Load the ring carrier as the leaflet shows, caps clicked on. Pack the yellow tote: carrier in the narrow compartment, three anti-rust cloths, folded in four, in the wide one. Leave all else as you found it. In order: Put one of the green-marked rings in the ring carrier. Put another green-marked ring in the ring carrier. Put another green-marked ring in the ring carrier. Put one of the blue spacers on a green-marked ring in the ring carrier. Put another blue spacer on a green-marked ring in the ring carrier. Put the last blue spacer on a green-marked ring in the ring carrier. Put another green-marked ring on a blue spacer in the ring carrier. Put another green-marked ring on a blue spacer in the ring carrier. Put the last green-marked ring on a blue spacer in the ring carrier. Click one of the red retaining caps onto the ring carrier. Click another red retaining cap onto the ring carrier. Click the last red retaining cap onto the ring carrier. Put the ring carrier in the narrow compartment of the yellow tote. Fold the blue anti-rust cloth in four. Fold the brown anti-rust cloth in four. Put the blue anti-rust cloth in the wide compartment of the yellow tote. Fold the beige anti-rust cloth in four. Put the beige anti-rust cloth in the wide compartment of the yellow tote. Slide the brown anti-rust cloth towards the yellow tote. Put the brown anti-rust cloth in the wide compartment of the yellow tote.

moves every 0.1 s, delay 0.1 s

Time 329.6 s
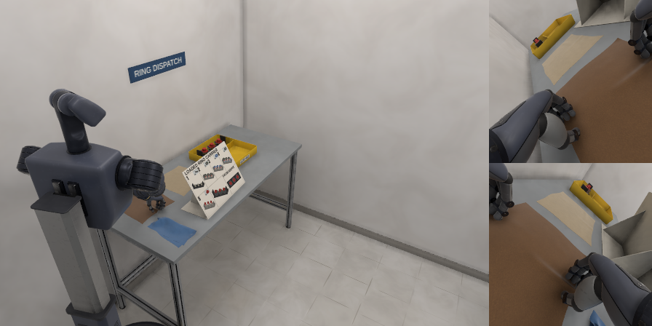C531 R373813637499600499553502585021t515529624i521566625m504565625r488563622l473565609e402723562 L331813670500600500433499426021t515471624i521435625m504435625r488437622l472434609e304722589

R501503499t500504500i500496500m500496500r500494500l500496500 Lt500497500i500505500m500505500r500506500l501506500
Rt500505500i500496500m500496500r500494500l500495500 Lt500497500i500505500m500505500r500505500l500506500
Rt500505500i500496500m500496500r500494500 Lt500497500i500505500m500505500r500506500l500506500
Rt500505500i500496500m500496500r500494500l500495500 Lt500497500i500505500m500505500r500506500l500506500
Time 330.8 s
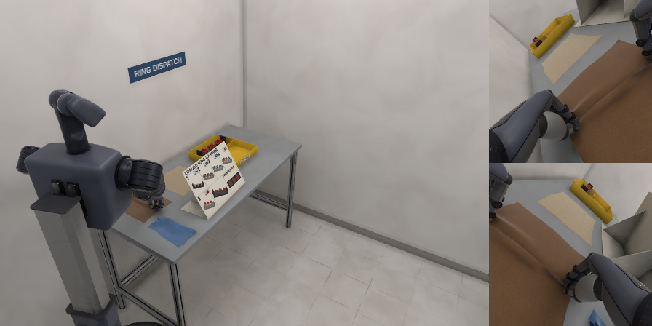C531 R373813637499600499553502585000t514538626i522553626m504551626r487547621l472549609e403723562 L331813669499600499433499426000t515461626i521452625m504450625r488453621l472451610e304721589

Rt503525491i498489495m500496497 Lt502478491i498511495m501509497
Rt504537483i498483492m501493495 L499504499t504468483i498518491m501511495
Rt505540479i498479490m501490494 Lt505467481i498521490m501509495
Rt506539480
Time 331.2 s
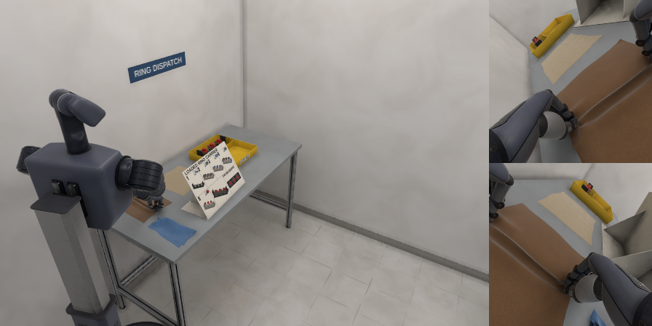C531 R373813637499600498553502585000t513539625i518553626m504552626r487547621l473549609e403723562 L331813669499600499433499426000t514456624i520450625m504454625r488453621l472451610e304722589

Lt506470483
Lm500509495
Lt505470483
hold
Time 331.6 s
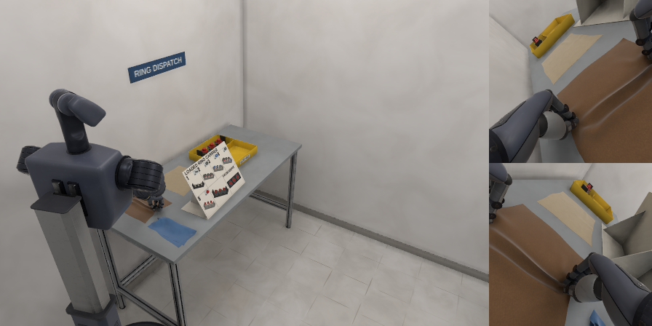C531 R373813637499600498553502585000t514540625i521553626m503552626r487547621l473549609e403723562 L331813669499600499433499426000t515455623i522451625m506454625r488453621l472451610e303722589

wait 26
Lt504469483
hold
hold
hold
hold
hold
hold
hold
hold
hold
hold
hold
hold
hold
hold
hold
hold
hold
hold
R501501500 L499500500
R501498500 L500498500
R502495500 L500495500
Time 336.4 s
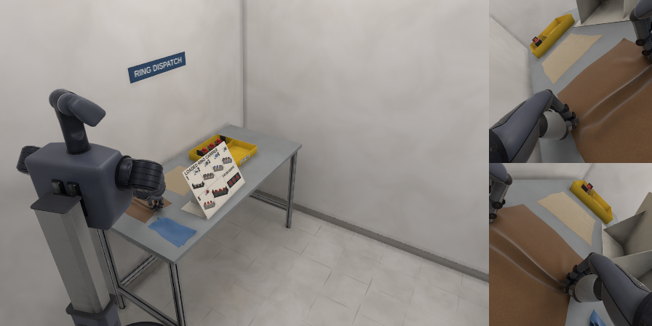C531 R373813637499600498553502585000t514540625i521553626m503552626r487547621l473549609e403723562 L331813669499600499433499426000t516455623i522451625m507454625r488453621l472451610e303722588

R501492500 L500492499
R500492499 L499491499
R500493499 L500493499
R500496500 L501496499t500497499i498502499m497497500r500496500l500496500
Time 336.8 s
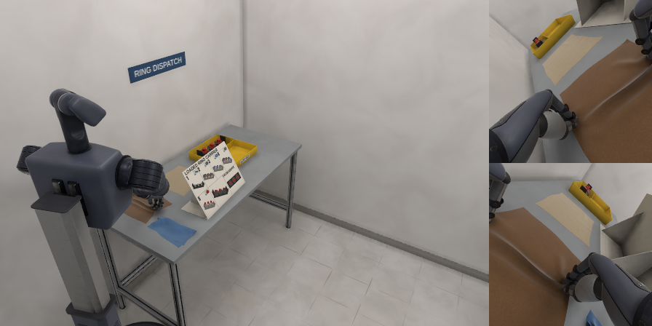C531 R373810637499600498553502585000t514541625i521553626m503552626r487547621l473549609e407723562 L330810669499600499433498426000t516455623i522451625m507454625r488453621l472451610e297724586

hold
Lt500495498i498504498
Lt501489495i499509496m499501499
Lt501494497i500506498m499500500
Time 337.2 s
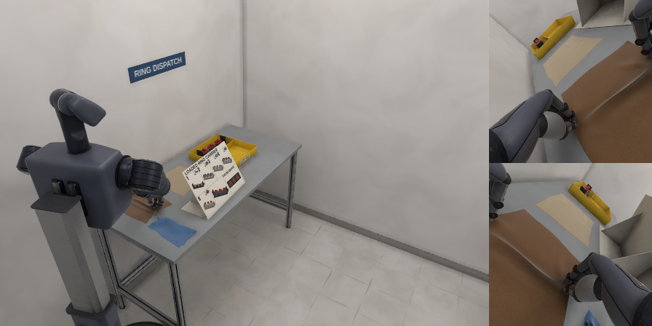C531 R373809637499600498553502585000t514541625i521553626m503552626r487547621l473549609e408723563 L331810669499600499433498426000t515456623i521448626m504451625r488449621l472447610e296724586

Lt500500499i500503499m500499500
L500500500m500498501
hold
Lt500499500
Li500502499
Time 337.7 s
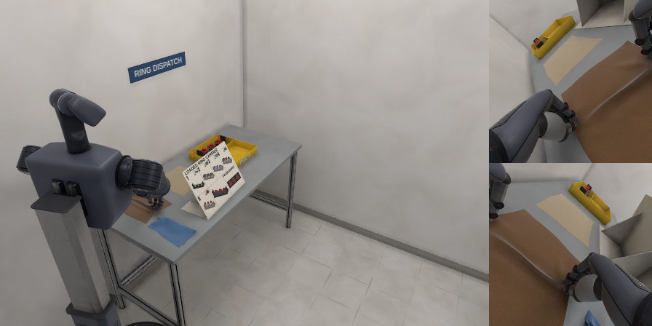C531 R373809637499600498553502585000t514541625i521553626m503552626r487547621l473549609e408723563 L331810669499600499433498426000t514457623i522448626m504450625r488449621l472447610e296724586

hold
hold
Lm500501500
hold
hold
hold
hold
hold
hold
Lm501501499
hold
hold
Lt500499499
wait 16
L500500498501500500500t500501500i500499500m500498500r500497501l500498500
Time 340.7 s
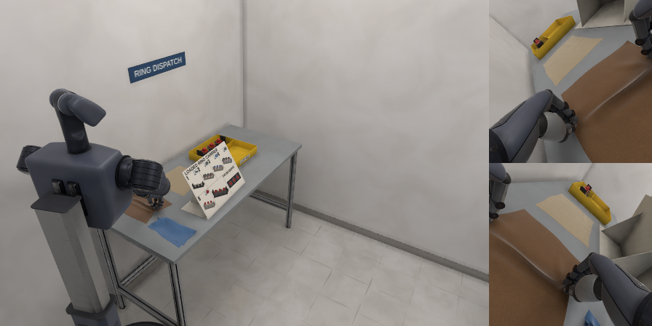C531 R373809637499600498553502585000t514541625i521553626m503552626r487547621l473549609e408723563 L331810669499600499433498426000t514457623i522448625m504450625r488449621l472447610e296724586

L499501495502500499500t500512502i501489502m499488502r499489501l499492501
L499501494t500523502i501476502m499477501r500479501l499478500
L500500494t500525501i500476500m500475500r500477500
L500500495t500516500i499485499m500484499r500485499
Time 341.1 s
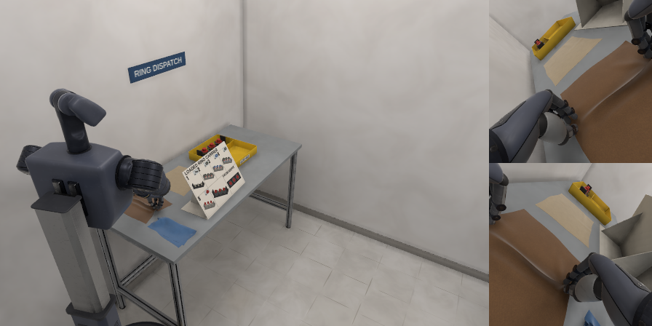C531 R373809637499600498553502585000t514541625i521553626m503552626r487547621l473549609e408723563 L330810668500600500433500426016t514468624i523437627m504439626r487438622l471437610e293726584

L500501495r500493499l502492499
L500501496i499499499
L500500497t501500500
hold
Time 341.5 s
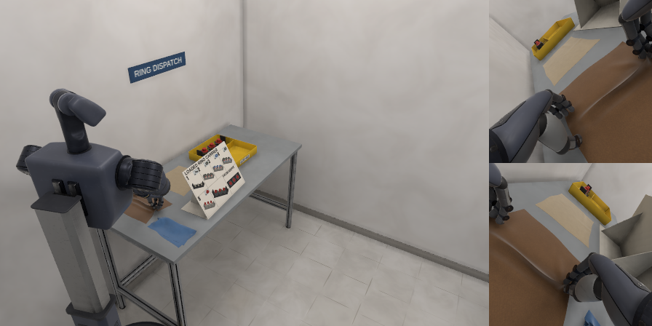C531 R373809637499600498553502585000t514541625i521553626m503552626r487547621l473549609e408723563 L330810666500600500433500426047t514484624i522423626m504423625r487423621l472422609e290727582

hold
hold
hold
L500502500
L500504499
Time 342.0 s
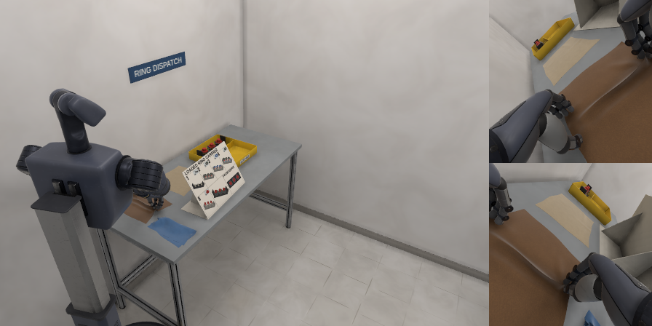C531 R373809637499600498553502585000t514541625i521553626m503552626r487547621l473549609e408723563 L330810665500600500433500426046t515484624i521423625m504423625r487423621l473421609e290727582

L500504499
L500504500
L501504500
L501503500
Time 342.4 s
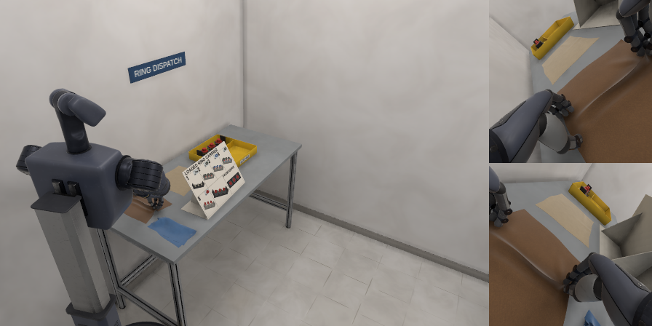C531 R373809637499600498553502585000t514541625i521553626m503552626r487547621l473549609e408723563 L330812665500600500433500426046t515484624i521423625m504423625r487423621l473421609e291727582

hold
hold
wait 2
L500502500
L500503500
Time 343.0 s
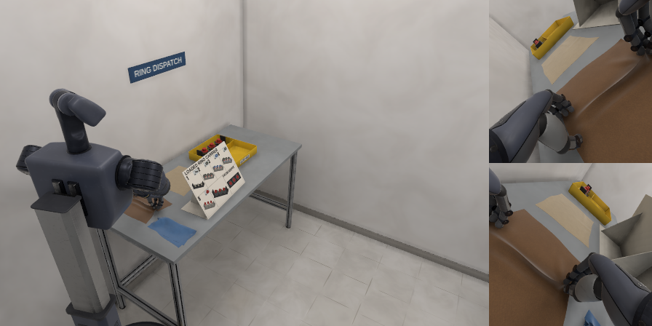C531 R373809637499600498553502585000t514541625i521553626m503552626r487547621l473549609e408723563 L330813665500600500433500426046t515484624i521423625m504423625r487423621l473421609e292727582

L500502500
L500503499
hold
hold
L500504500i499500500
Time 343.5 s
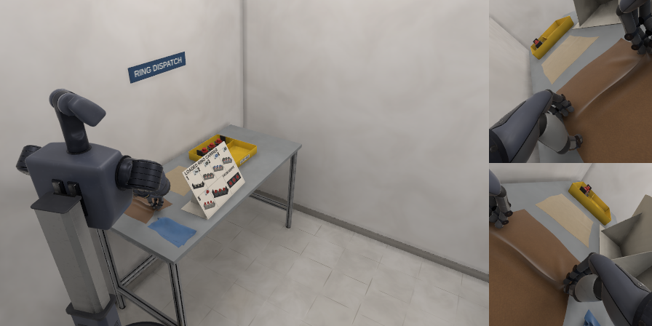C531 R373809637499600498553502585000t514541625i521553626m503552626r487547621l473549609e408723563 L330813665500600501433500426046t515484624i521423625m504423625r487423621l473421609e293727583

Lm501499500
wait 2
Lt499498500
hold
Lm499500500
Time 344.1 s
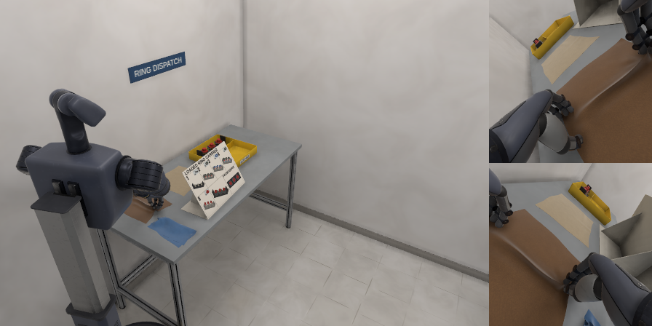C531 R373809637499600498553502585000t514541625i521553626m503552626r487547621l473549609e408723563 L330813666500600500433500426047t515484624i521423625m504422625r487423621l473421609e294727583

hold
Li501500500
Lm500500501
Lt500498500i501499500
Lt500494500i500505500m500505500r500505500l500505500
hold
L499505498m500505500r500505500l500505500
Lt500495500i500505500m500505500r500505500l500505500
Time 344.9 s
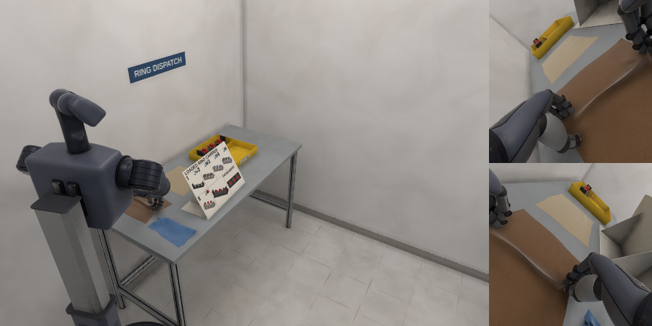C531 R373809637499600498553502585000t514541625i521553626m503552626r487547621l473549609e408723563 L330813666500600500433500426040t515482624i521427625m504427625r487427621l473425609e294727583

L500504498i500505500m500505500r500505500l500505500
Lt500495500i500505500m500505500r500505500l500505500
Lt500495500i500505500m500505500r500505500l500505500
Lt500494500i500505500m500505500r500505500l500505500
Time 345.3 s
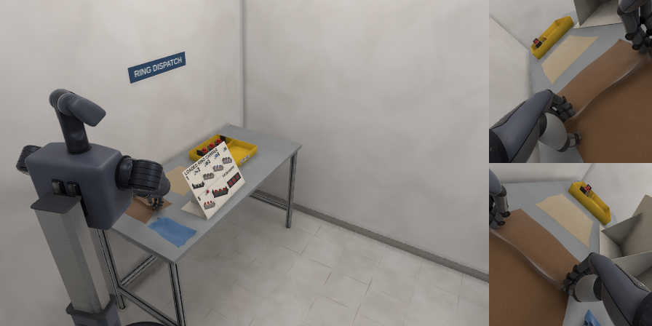C531 R373809637499600498553502585000t514541625i521553626m503552626r487547621l473549609e408723563 L330813666500600500433500426031t515479625i521433625m504433625r487433621l473431609e294727583

L500505498t500494500i500505500m500505500r500505500l500505500
Lt501494500i500505500m500505500r500505500l500505500
Lt501493500i500505500m500505500r500505500l500505500
Lt501493500i500505500m500505500r500505500l500505500
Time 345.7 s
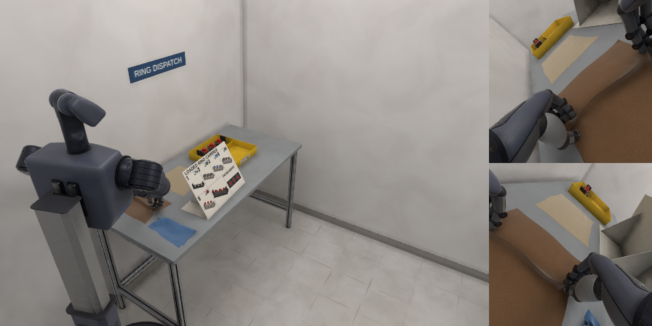C531 R373809637499600498553502585000t514541625i521553626m503552626r487547621l473549609e408723563 L330813665500600500433500426020t514474625i521439626m504439625r487439622l472438609e294727583

L500504499t501493500i500506500m500505500r500505500l500505500
Lt500493500i500506500m500505500r500505500l500505500
Lt500493500i500506500m500505500r500505500l500505500
Lt500493500i500506500m500505500r500505500l500505500
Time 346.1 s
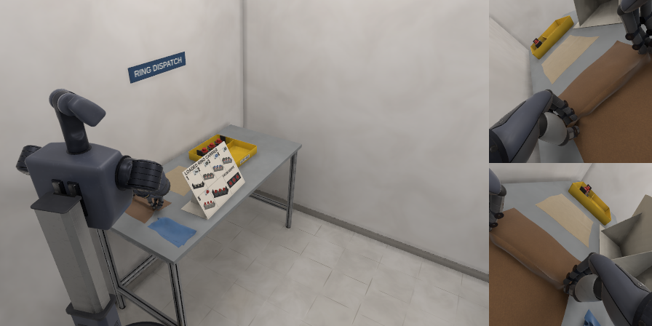C531 R373809637499600498553502585000t514541625i521553626m503552626r487547621l473549609e408723563 L330813666500600500433500426007t515467625i521445626m504446625r487446622l472444609e294727583

L500505498t500492499i500506499m500505500r500505500l500505500
Lt500492499i500506498m500506499r500505500l500505500
Li499502499m500501499
Lt502482494i498509497m501504498
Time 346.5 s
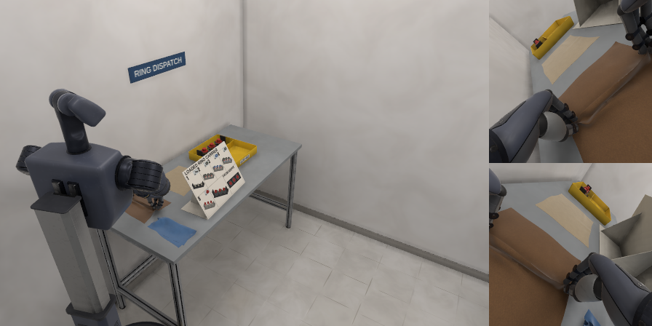C531 R373809637499600498553502585000t514541625i521553626m503552626r487547621l473549609e408723563 L330813666500600501433500426000t514463626i522450626m504450626r487452622l472450609e294727583

L500505499t504470487i498516494m501508496
Lt506462480i498522490m501511494
Lt506462480
hold
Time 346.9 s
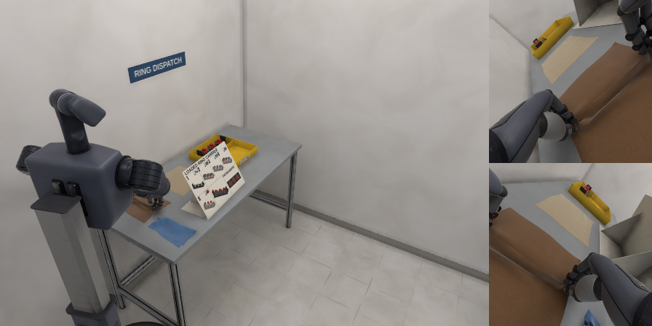C531 R373809637499600498553502585000t514541625i521553626m503552626r487547621l473549609e408723563 L331813666500600501433500426000t513462625i519450625m504450625r487453622l472451609e294727583

hold
L500504498t506462480
hold
hold
hold
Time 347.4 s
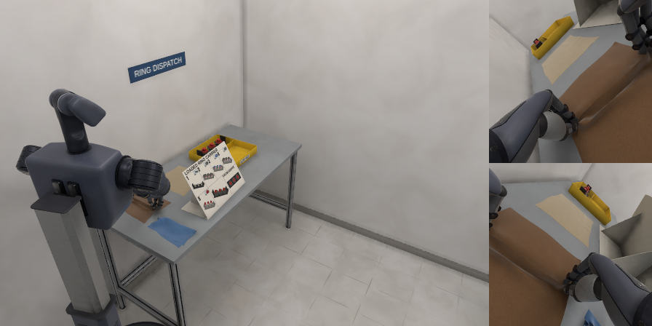C531 R373809637499600498553502585000t514541625i521553626m503552626r487547621l473549609e408723563 L330813666500600501433501426000t514462625i521450626m504450625r487453622l472451609e294727583

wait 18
L500501498
L500498498
L499495499
L499492500
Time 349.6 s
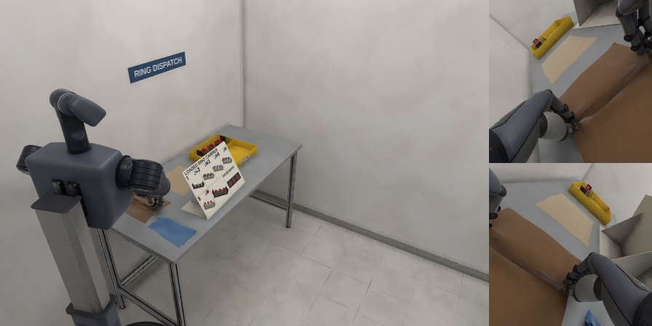C531 R373809637499600498553502585000t514541625i521553626m503552626r487547621l473549609e408723563 L330812665500600500433500426000t514461625i521450626m504450625r487453622l472451609e292727582

L499492500
L500493500
L499496500
hold
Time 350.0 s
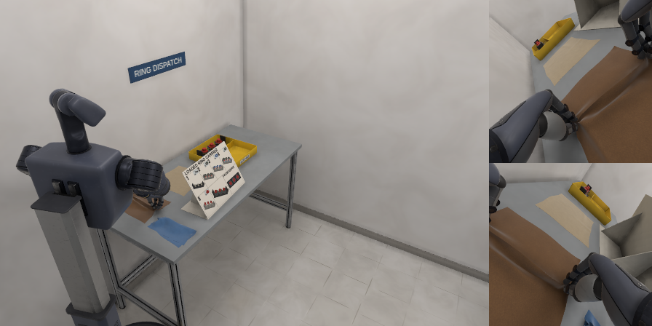C531 R373809637499600498553502585000t514541625i521553626m503552626r487547621l473549609e408723563 L330809665500600500433500426000t514461625i521450626m504450625r487453622l472451609e289727582

hold
hold
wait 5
R501497500 L501497501500499500500
R501493501500499500500 L501493502
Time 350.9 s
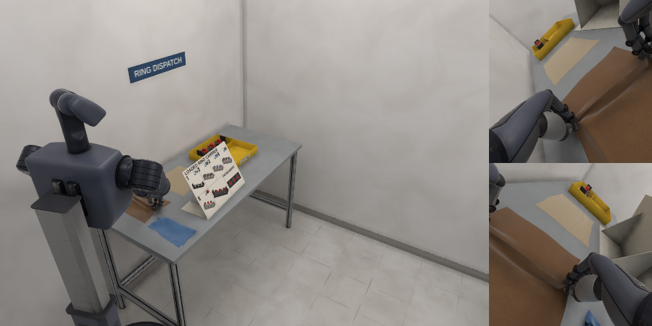C531 R373809637499600498553502585000t514541625i521553626m503552626r487547621l473549609e408723563 L330809666500600500433500426000t514461625i521450626m504450625r487453622l472451609e289727582

R502489502500498500500 L502489502500499500500
R502486502501498500500 L503486502
R503483503501498500500 L503483503500499500500
R503481503501497500500 L503480504500498500500
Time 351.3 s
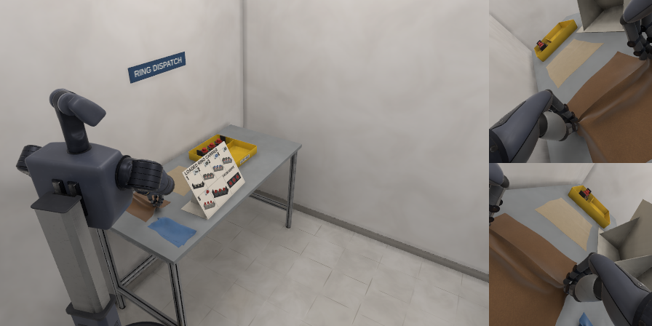C531 R374804638499600499551501586000t514541625i521553626m503552626r487547621l473549609e412722564 L331804667500600500434500425000t514461625i521450626m504450625r487453622l472451609e287726582

R504480504501497500500 L504480505
R504480504500497500500 L504480505499499500500
R505480505e512490507 L505479506
R506480506e511489507 L505479506
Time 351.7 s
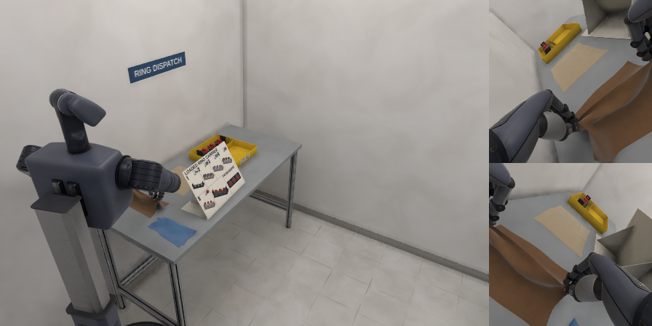C531 R376796640500600500547500588000t514541625i521553626m503552626r487547621l473549609e419720565 L333795669500600500436500424000t514461625i521449626m504450625r487453622l472451609e284724583

R505479507 L506480506
R506479507 L506479507
R506480507 L506479507
R506481506 L505481507
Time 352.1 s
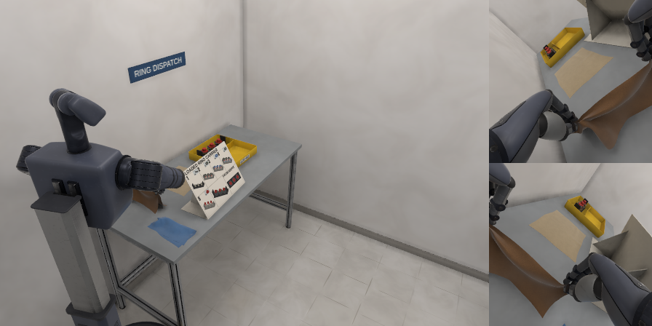C531 R378787643500600500547500588000t514541625i521553626m503552626r487547621l473549609e424716568 L335787672500600500436500424000t514461625i521449626m504450625r487453622l472451609e284721585

R505483506 L505483506
R504486505 L504486505
R503490503 L503490503
R502493502 L502493502
